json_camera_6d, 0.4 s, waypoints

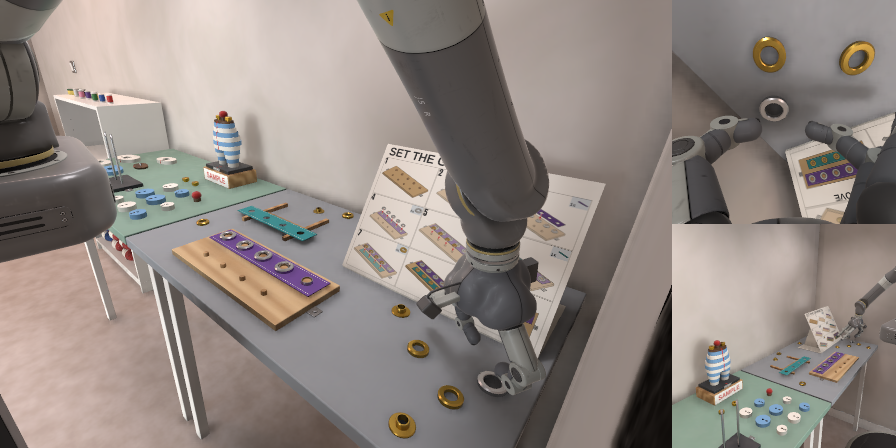R 222 194 523, 17 86 48, -26 -43 87, 47, tips 0 -36 158, 30 124 157, 0 34 160, -30 123 159. Camera 435, 1 -91 -41
{"arm": {"position": [0.222, 0.194, 0.523], "rotation": [-0.949, 0.273, -0.154, -0.263, -0.425, 0.866], "gripper": 0.047, "thumb": [0.000, -0.036, 0.158], "index": [0.030, 0.124, 0.157], "middle": [0.000, 0.034, 0.160], "ring": [-0.030, 0.123, 0.159]}}

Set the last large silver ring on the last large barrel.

{"arm": {"position": [0.233, 0.209, 0.519], "rotation": [-0.948, 0.281, -0.151, -0.263, -0.423, 0.867], "gripper": 0.047, "thumb": [0.000, -0.037, 0.158], "index": [0.030, 0.125, 0.158], "middle": [0.000, 0.034, 0.160], "ring": [-0.030, 0.125, 0.157]}}
